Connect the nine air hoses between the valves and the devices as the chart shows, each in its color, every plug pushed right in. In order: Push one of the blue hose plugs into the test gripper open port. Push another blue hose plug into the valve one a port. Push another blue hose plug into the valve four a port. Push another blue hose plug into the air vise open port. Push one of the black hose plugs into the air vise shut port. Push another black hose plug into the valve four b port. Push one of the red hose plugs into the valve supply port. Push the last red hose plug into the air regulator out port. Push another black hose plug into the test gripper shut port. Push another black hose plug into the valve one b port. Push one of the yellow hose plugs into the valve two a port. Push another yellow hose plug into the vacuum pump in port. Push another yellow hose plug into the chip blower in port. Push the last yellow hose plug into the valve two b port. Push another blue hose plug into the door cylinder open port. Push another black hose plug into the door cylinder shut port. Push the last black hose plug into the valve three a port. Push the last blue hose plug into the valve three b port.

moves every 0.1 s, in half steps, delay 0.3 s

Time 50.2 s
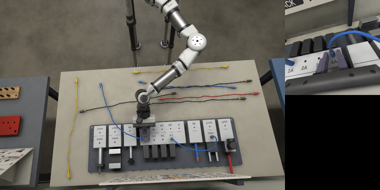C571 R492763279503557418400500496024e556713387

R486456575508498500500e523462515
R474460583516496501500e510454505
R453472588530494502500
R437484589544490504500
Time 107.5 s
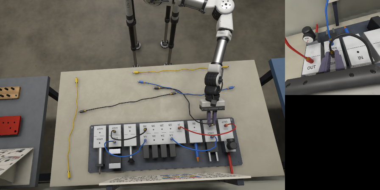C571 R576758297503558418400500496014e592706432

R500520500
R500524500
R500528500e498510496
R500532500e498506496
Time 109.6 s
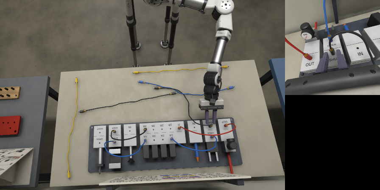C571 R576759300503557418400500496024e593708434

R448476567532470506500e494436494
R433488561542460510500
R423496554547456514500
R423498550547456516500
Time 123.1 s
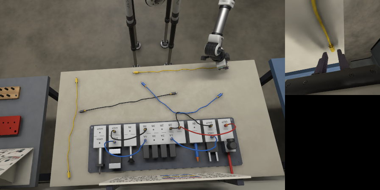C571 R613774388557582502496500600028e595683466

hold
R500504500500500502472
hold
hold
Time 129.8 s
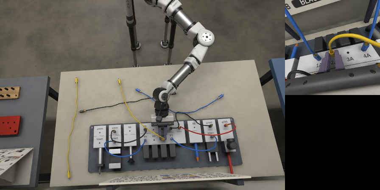C571 R515762280503556417400500496016e569723399

hold
hold
R499492514
R499480528
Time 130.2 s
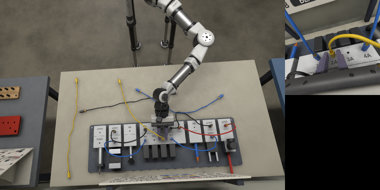C571 R515763280503557418400500496024e569723398

R498466548e527482523
R495456564e533476530
R486454575508498500500e529468526
R476460583518496501500e517464513
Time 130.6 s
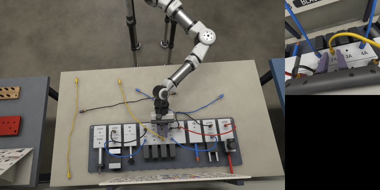C571 R514760284503557418400500496024e571722400

R457474588530494504500e502454494
R439484591544492504500e481450471
R427492592554492505500
R421496594558490505500
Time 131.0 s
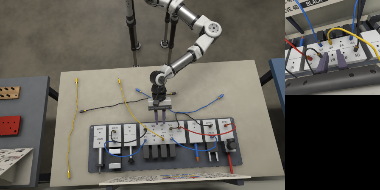C571 R511751301505564423400500494024e576716405

R419504594560490507500
R417508596562490509504
R415516596562490511500
R415524594562490511500
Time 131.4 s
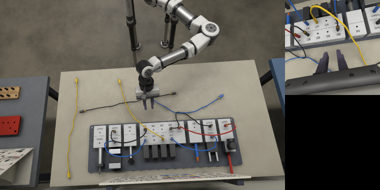C571 R495749321506588453401500488024e570707397

R415532592562490511500e442508461
R417538590561490513500e446516467
R419542586561488515500e449540473
R422548580559488515500e453566482
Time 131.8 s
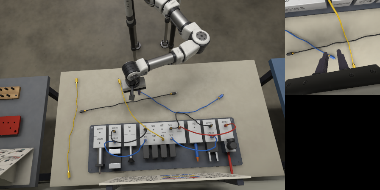C571 R478753341501600496402500480028e558708387

R430544570551490515500
R443536561541492514500
R460526542528496509500
R475516525518498507500
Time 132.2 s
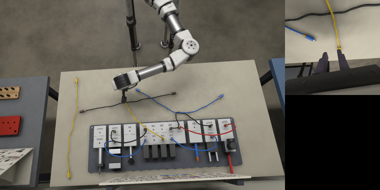C571 R461762359490592538404501472028e547716382

R487508513510498503500
hold
hold
hold
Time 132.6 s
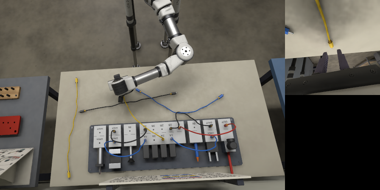C571 R454767367483582554405500469028e542725381

R502514502500502500500
R502530504
R502536504500504502500
R502534502
R502530500
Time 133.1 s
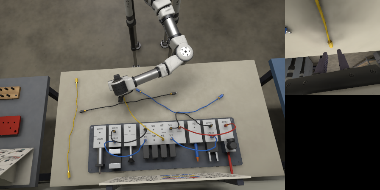C571 R454768368483582555405501470028e542726381

R500524500
R500514502
hold
R500504500500500498473
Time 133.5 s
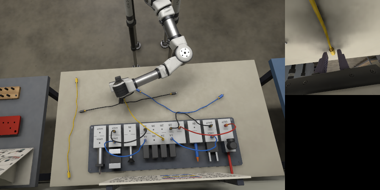C571 R454776368483582555404500471028e542730382

hold
hold
hold
hold
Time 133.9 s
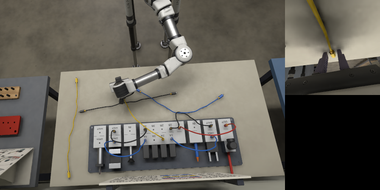C571 R454777368484582555404500471028e541730382

hold
hold
hold
R500488502496500500500
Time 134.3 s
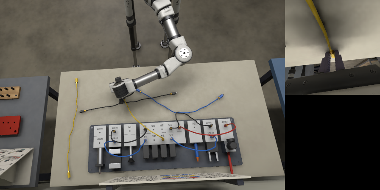C571 R454777368484582555404500471014e541730382

R500468502492502498500
R500438498488502497500
R503416488480504495500
R512412461464506490500e501428486
R520420433451508485500e501414488
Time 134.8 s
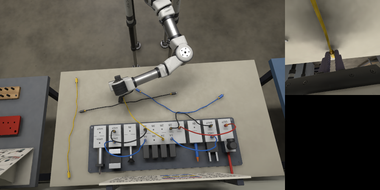C571 R454773368485584552404500472014e542728382

R527438411441510485500
R531454401435510485500
R533464398435510487500
R533470396433510486500
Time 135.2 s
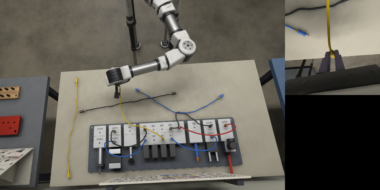C571 R457755358494596526403500477014e543713379

R533474396433510488500e527466515
R533476398432512490500e531478518
R531488397436510491500e529492516
R527500397440510493500e521504511
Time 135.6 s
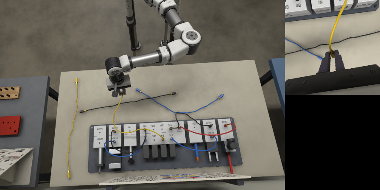C571 R464747336504597477401500484014e545698380

R521516403448508495500
R515528413458506498500
R510540420466506498500
R506546428474506499500
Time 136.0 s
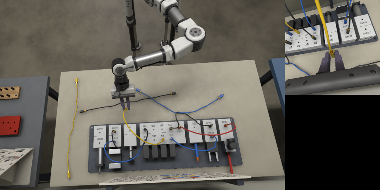C571 R470745314506577437400500492014e550696383

R503540446482504499500
R502530464488502499500
R501516482
hold
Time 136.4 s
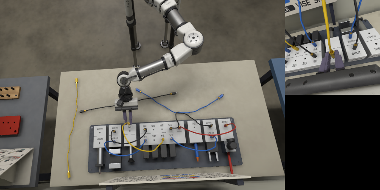C571 R472753297504561421400500495014e550703383

R500502500
hold
hold
hold
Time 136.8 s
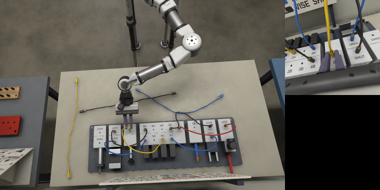C571 R472756294504558418400500496014e549706382

hold
R500502500
R500506494
R501512490498500500500
R501516490
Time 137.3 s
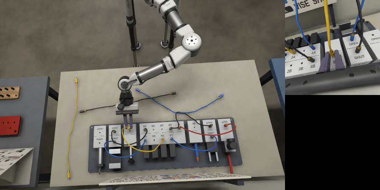C571 R472756294504558418400500496014e549706382

R500516494
R500514496
R500516500e500502500
R500518500
